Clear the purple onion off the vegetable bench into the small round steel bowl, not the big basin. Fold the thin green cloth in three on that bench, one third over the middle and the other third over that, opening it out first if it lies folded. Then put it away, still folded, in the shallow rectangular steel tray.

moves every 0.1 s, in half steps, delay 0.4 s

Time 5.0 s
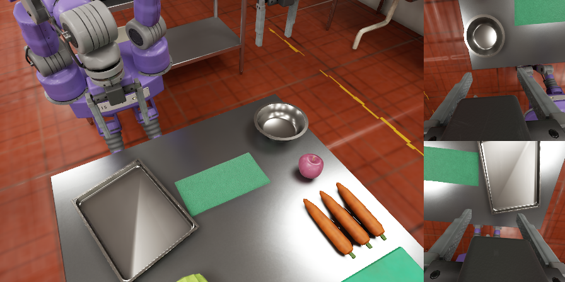C550 R446625365500600500410500456080e376569441 L536611429500600500410500456080e453565488

hold
L504508491500498500500
L514522478498496499500
L527542458497492498500
L538560436497486498500
L549576419495482496500
L557588408494482495500
L561594403494480495500
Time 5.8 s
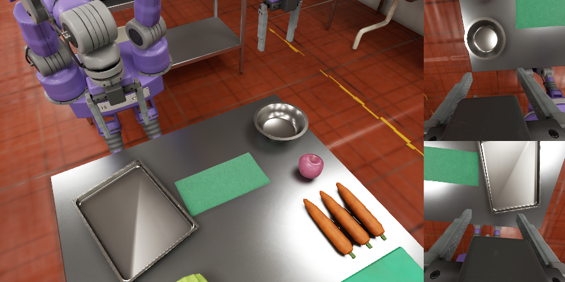C550 R446625365500600500410500456080e376569441 L538614426501600499411500454080e455566487

L561596400494478495500
L561598403494478495500
L559598406494480495500
L549596422494484495500
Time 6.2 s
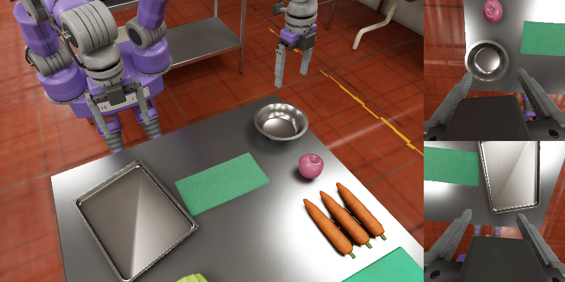C550 R446625365500600500410500456080e376569441 L551634405504600496419501441080e469577474

L535594444495490496500
L521578469
L511556486
L506532495500500500500
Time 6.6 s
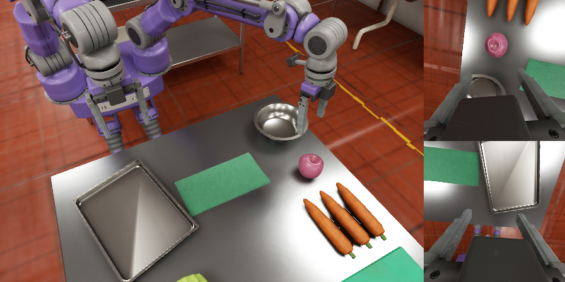C550 R446625365500600500410500456080e376569441 L563656385508599492429500429080e482598460

L501512498
hold
hold
L500502500
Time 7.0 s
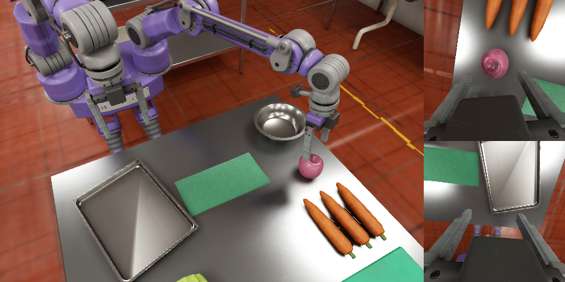C550 R446625365500600500410500456080e376569441 L566669380509599492430500428080e485606457

L503516500
L503532500
L504548498
L504560495
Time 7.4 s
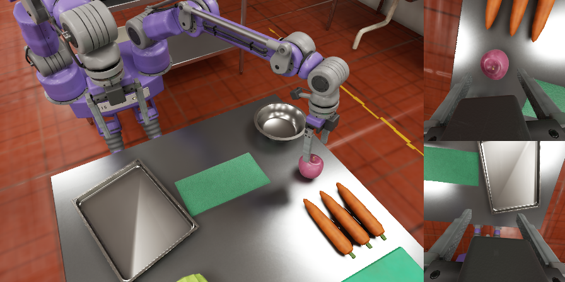C550 R446625365500600500410500456080e376569441 L566670380509599492430500428080e485606457

L504564495
L505562496
L504550498
L501536498
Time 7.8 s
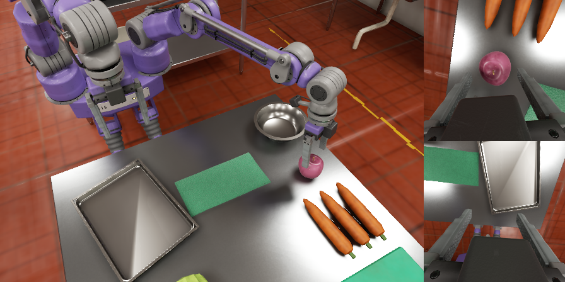C550 R446625365500600500410500456080e376569441 L567680380509599492430500428080e486608456

L501520498
hold
L500500500
L499500502500500500497
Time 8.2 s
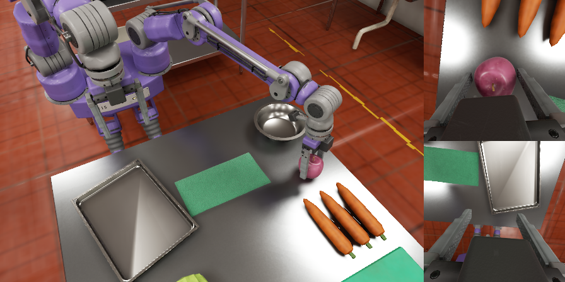C550 R446625365500600500410500456080e376569441 L568690379509599492430500428080e487612455

hold
L500498500500500500497
hold
L500500500500500500497
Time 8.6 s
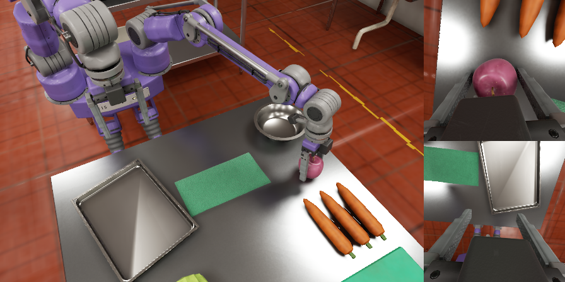C550 R446625365500600500410500456080e376569441 L568692379509599492430500428080e487613455

hold
L500500500500500500497
hold
hold
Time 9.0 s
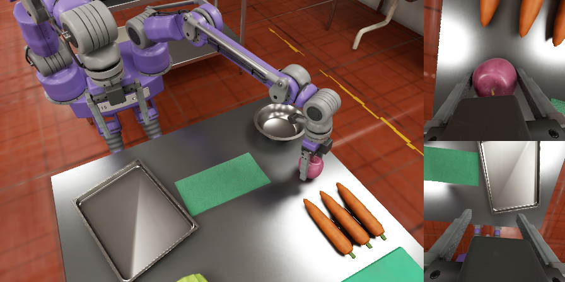C550 R446625365500600500410500456080e376569441 L568692379509599492430500428072e487613455

hold
L499482502
L497458508
L493428520
L487406533
L477406563502496504500
L466422595505494506500
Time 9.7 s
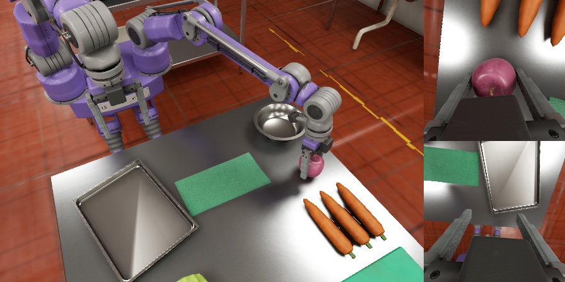C550 R446625365500600500410500456080e376569441 L567688380509599492430500428072e486610456

L455450619508494509500
L449478630510494510500
L453508615508494509500
L463534592507494508500
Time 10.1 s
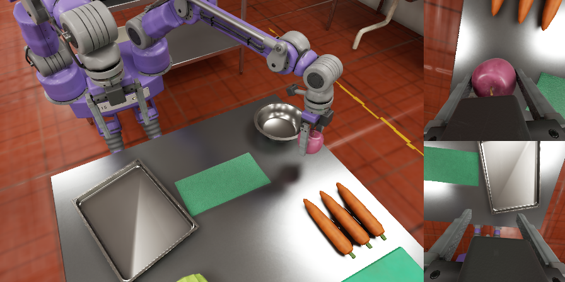C550 R446625365500600500410500456080e376569441 L563669393507600494432500427072e480592464

L477562560
L489582532
L496580515
L498564506
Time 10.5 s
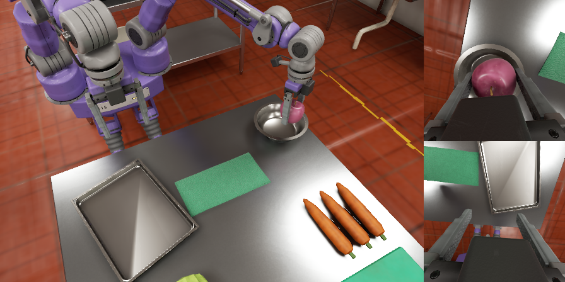C550 R446625365500600500410500456080e376569441 L554668416502600499435500424072e472579474

L498546503
L499532502
L500518500
hold
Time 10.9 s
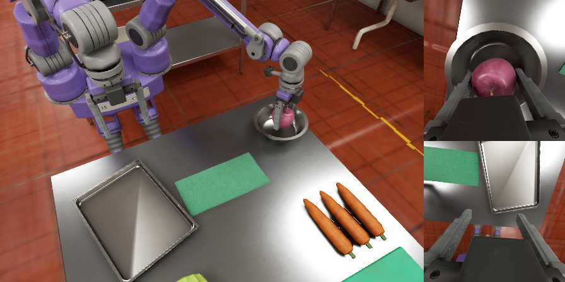C550 R446625365500600500410500456080e376569441 L551686423500600500436500423072e474580475

hold
hold
L500500500500500500508
hold
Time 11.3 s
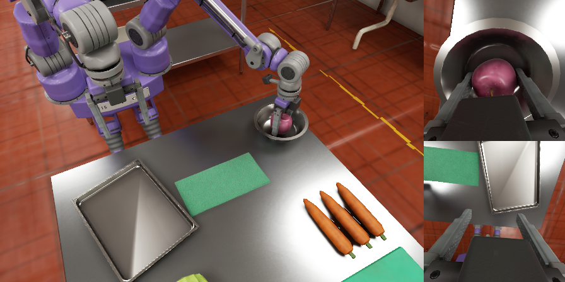C550 R446625365500600500410500456080e376569441 L551691423500600500436500423072e475582474

hold
hold
R504506498 L500490500
R511516496497500498500 L500474500
R523532490492500497500 L500450500
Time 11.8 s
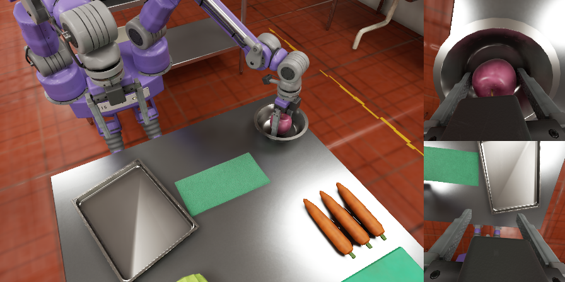C550 R446625365500600500410500456080e376569441 L551691423500600500436500423080e475582474

R534548485491500496500 L500424500
R542558484489500494500 L500414497
R545562484489502494500 L496416492
R543560483489502494495 L489436474497504498495
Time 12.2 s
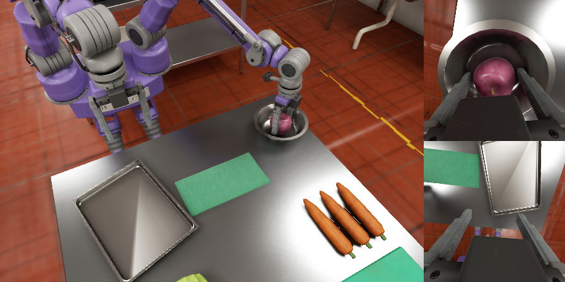C550 R449629364501600497410500456080e377569441 L551685423500600500436500423080e473580475

R540556483489500494500 L479468451492514494500
R543558483489500494488 L468494426487522490488
R547566481486500495500 L459510399482526487500
R553574477485500494492 L451520383479528484492
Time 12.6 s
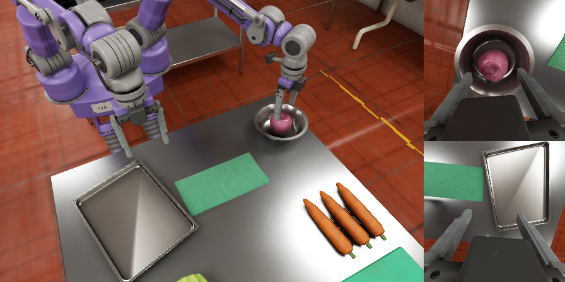C550 R457640360505599490410500457080e379571439 L550669422500600500436500424080e469576478

R555576477486502492500 L447524374479530484500
R553574477486502492492 L448524377479532484492
R550572480485500494500 L452530388479532484500
R548570483488500493500 L460536407483524490500
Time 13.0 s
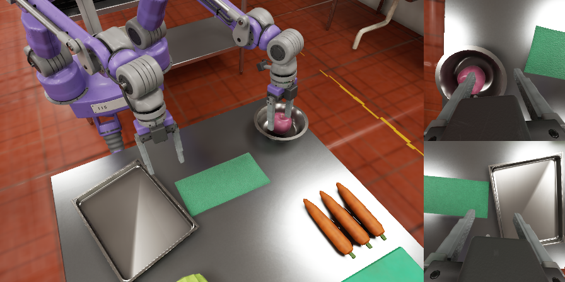C550 R468657356509597480410500457060e386575436 L541668400509599486422498438060e463574475

R545568484 L468542430491510496500
R536558485498500499500 L477542450
R527544491 L486536469
R516526495 L492524484
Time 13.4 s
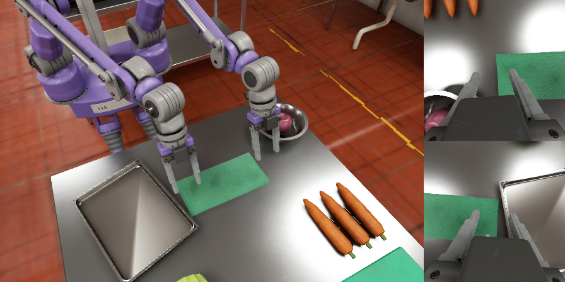C550 R478671352514595470409500457052e392580433 L531674378514595472411500455052e462576470

L496510495
hold
hold
R502516501 L498514503
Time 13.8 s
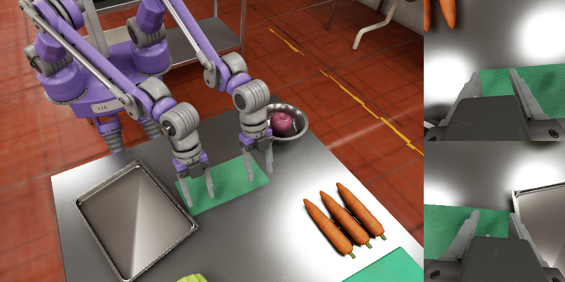C550 R486683349515594469409500458052e400589428 L527683368515594469410500457052e463581463

R505530504500498500500 L496530505
R506536505 L498538503500498500500
R505536504500498500500 L498536503
R502530501 L499530502
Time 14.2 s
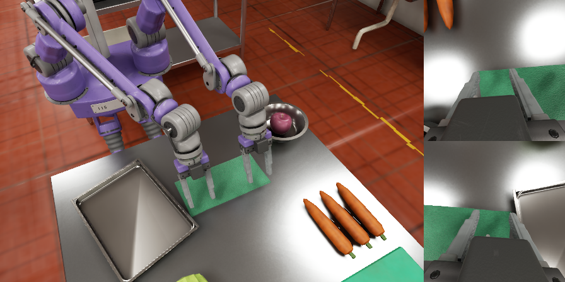C550 R486684349515594469409500458052e400590428 L527684368515594469410500457052e463582463

R499522502 L499522502
R499512502 L500512500
R500504500
hold
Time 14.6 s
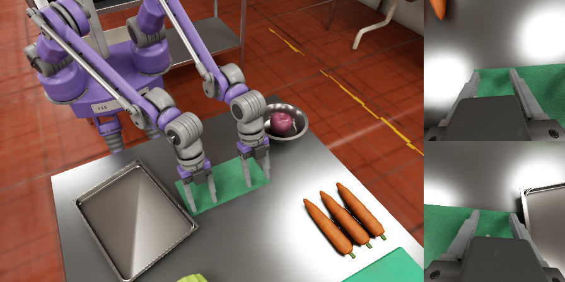C550 R487692349515594469410500456052e402593427 L526692368515594469410500456052e464584461

hold
R504502501502500501490 L498502499500500500490
R508502503500500500490 L494502498500500500490
R509502504500500500490 L491504496500500500490
R508502503500500500490 L494504495500500500490
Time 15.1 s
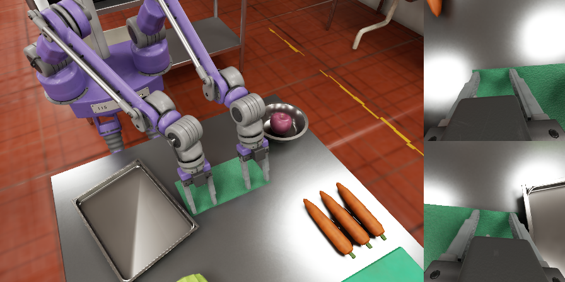C550 R487693350515594469410500456052e403593426 L526693369515594469410500456052e465585460

R509502502500500500490 L494502495502500501490
R509502502500500500490 L494502495502500501490
R509502502500500500490 L494504495500500500490
R509502502500500500490 L494502495500500500490
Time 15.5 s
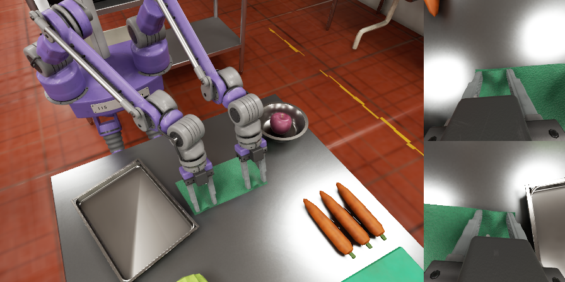C550 R488693350515594469410500456037e403594427 L524693368515594469410500456033e464584460

R509502502500500500490 L492502494500500500490
R506502502500500500491 L494504495500498500493
R504502501500500500494 L497502498500500500494
hold
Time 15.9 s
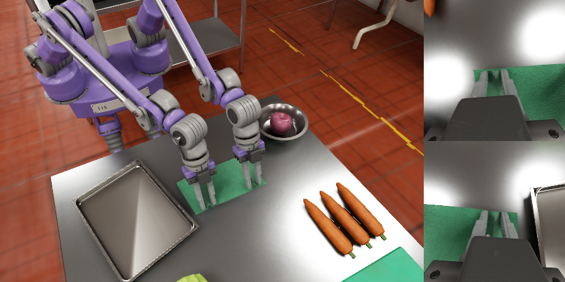C550 R490693351515594469410500456018e404594427 L523693367515594469410500456016e464584460

R500500497502500501495 L503502500501500498495
R498498499 L503498500
R497488498499500502500 L504488501
R497476498 L504478501
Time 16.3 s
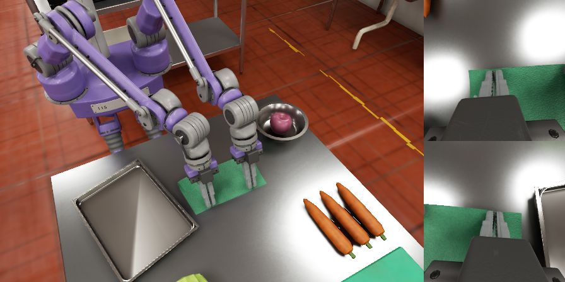C550 R491693352516594469410500456004e405595427 L522693366515594469410500456004e463584460

R497480498 L503480502
hold
hold
hold
